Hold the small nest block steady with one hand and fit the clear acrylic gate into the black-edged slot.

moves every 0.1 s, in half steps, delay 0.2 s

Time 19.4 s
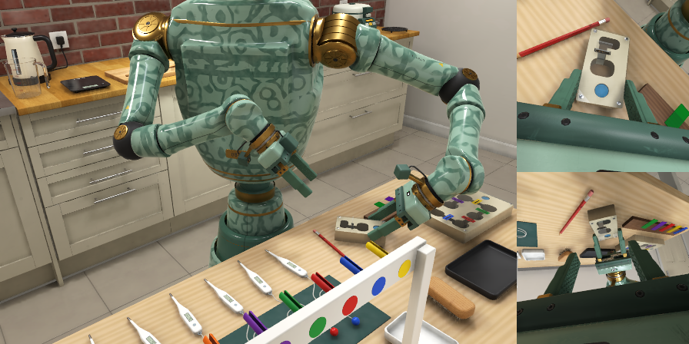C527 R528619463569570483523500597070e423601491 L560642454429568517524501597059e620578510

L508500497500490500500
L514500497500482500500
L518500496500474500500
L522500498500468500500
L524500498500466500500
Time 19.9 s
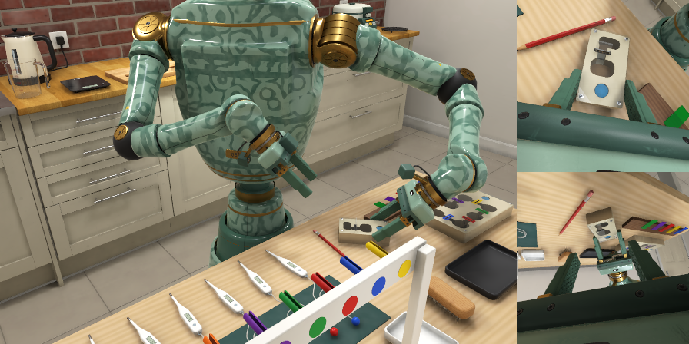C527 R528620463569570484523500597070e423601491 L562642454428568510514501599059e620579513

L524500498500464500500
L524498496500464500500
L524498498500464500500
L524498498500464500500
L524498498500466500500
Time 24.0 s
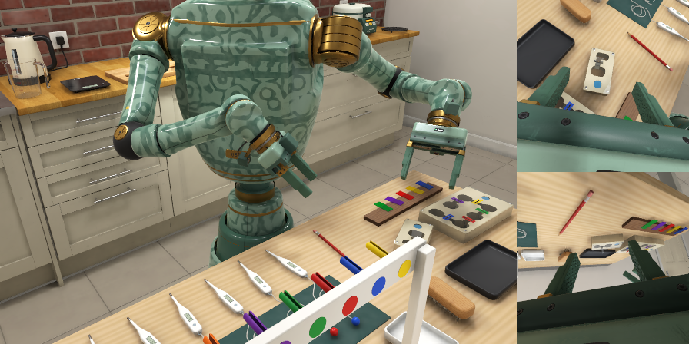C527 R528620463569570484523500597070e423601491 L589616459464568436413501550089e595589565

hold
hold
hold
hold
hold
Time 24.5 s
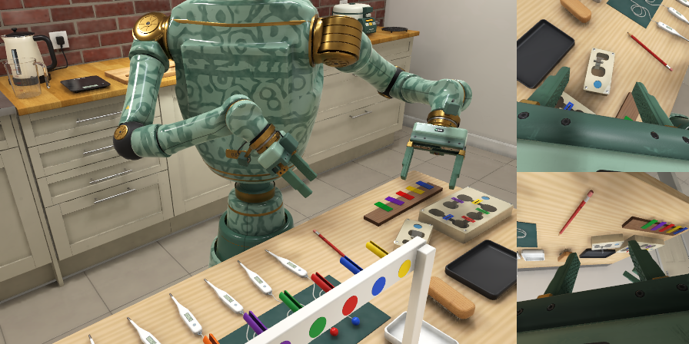C527 R528620463569570484523500597070e423601491 L589616459464568436413501550089e595589565

hold
hold
hold
hold
hold
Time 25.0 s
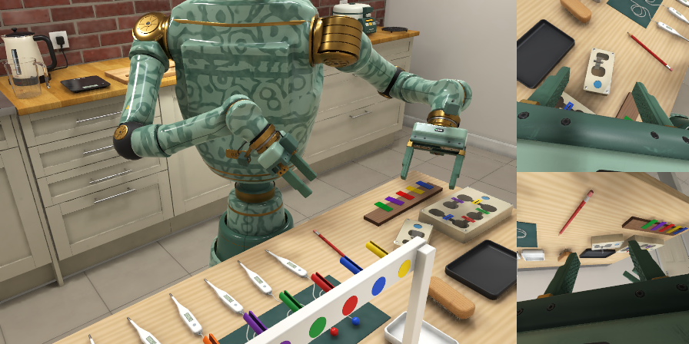C527 R528620463569570484523500597070e423601491 L589616459464568436413501550089e595589565

done
